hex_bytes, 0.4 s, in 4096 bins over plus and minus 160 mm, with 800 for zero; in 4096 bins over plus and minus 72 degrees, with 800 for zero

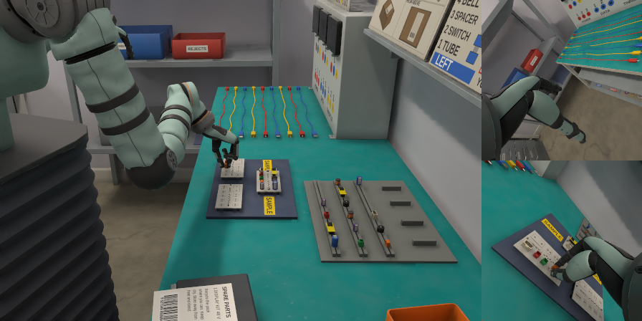R -44 470 998, 0 100 0, 100 0 -3, 0, tips 12 29 105, 14 44 106, 6 36 59. L -361 255 1284, 0 100 0, -38 0 -92, 81, tips 13 10 103, 18 -89 104, 3 -89 105. Base. Camera 511, -1 42 91, 100 2 0

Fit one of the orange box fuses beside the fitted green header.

7FA80A80F800800800FFF800800800800800800800800800800800800800800800000800800800800800800800800800800800800
